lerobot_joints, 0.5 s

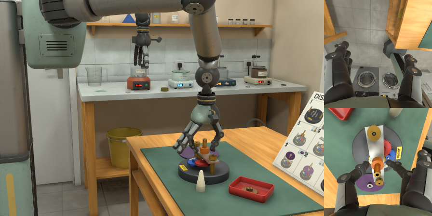R joints 97 37 -125 103 -59 -1 -25, 493 -218 950, -1 0 -100, -100 1 1, 40, tips 0 -30 145, 23 92 138, 0 28 147, -23 92 138. L joints -20 129 8 116 -58 25 -137, 441 429 1165, 0 0 -100, 0 -100 0, 126, tips 0 76 145, 23 -74 147, 0 -74 147, -23 -74 147. Torso joints 877. Base. Camera 59 -1200 1320, 28 94 -22, 96 -28 1
{"right_j1.pos": 97.1, "right_j2.pos": 36.6, "right_j3.pos": -125.3, "right_j4.pos": 103.1, "right_j5.pos": -58.8, "right_j6.pos": -0.8, "right_j7.pos": -24.9, "right_grip.pos": 32, "right_thumb_x.pos": 0.0, "right_thumb_y.pos": -30.2, "right_thumb_z.pos": 144.9, "right_index_x.pos": 23.0, "right_index_y.pos": 91.7, "right_index_z.pos": 137.8, "right_middle_x.pos": 0.0, "right_middle_y.pos": 27.5, "right_middle_z.pos": 146.8, "right_ring_x.pos": -23.0, "right_ring_y.pos": 91.8, "right_ring_z.pos": 138.1, "left_j1.pos": -20.5, "left_j2.pos": 129.2, "left_j3.pos": 8.4, "left_j4.pos": 115.8, "left_j5.pos": -58.3, "left_j6.pos": 25.4, "left_j7.pos": -136.6, "left_grip.pos": 100, "left_thumb_x.pos": 0.0, "left_thumb_y.pos": 75.7, "left_thumb_z.pos": 144.9, "left_index_x.pos": 23.0, "left_index_y.pos": -74.1, "left_index_z.pos": 146.5, "left_middle_x.pos": 0.0, "left_middle_y.pos": -74.1, "left_middle_z.pos": 146.5, "left_ring_x.pos": -23.0, "left_ring_y.pos": -74.1, "left_ring_z.pos": 146.5, "t1.pos": 876.5, "forward.pos": 0.0, "left.pos": 0.0, "turn_left.pos": 0.0}

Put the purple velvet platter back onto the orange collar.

{"right_j1.pos": 100.9, "right_j2.pos": 38.0, "right_j3.pos": -123.6, "right_j4.pos": 106.1, "right_j5.pos": -62.3, "right_j6.pos": 1.5, "right_j7.pos": -23.6, "right_grip.pos": 34, "right_thumb_x.pos": 0.0, "right_thumb_y.pos": -31.4, "right_thumb_z.pos": 144.9, "right_index_x.pos": 23.0, "right_index_y.pos": 101.9, "right_index_z.pos": 129.3, "right_middle_x.pos": 0.0, "right_middle_y.pos": 30.0, "right_middle_z.pos": 146.9, "right_ring_x.pos": -23.0, "right_ring_y.pos": 100.4, "right_ring_z.pos": 131.2, "left_j1.pos": -20.4, "left_j2.pos": 129.2, "left_j3.pos": 8.4, "left_j4.pos": 115.9, "left_j5.pos": -58.3, "left_j6.pos": 25.3, "left_j7.pos": -136.6, "left_grip.pos": 100, "left_thumb_x.pos": 0.0, "left_thumb_y.pos": 75.7, "left_thumb_z.pos": 144.9, "left_index_x.pos": 23.0, "left_index_y.pos": -74.1, "left_index_z.pos": 146.5, "left_middle_x.pos": 0.0, "left_middle_y.pos": -74.1, "left_middle_z.pos": 146.5, "left_ring_x.pos": -23.0, "left_ring_y.pos": -74.1, "left_ring_z.pos": 146.5, "t1.pos": 876.6, "forward.pos": 0.0, "left.pos": 0.0, "turn_left.pos": 0.0}
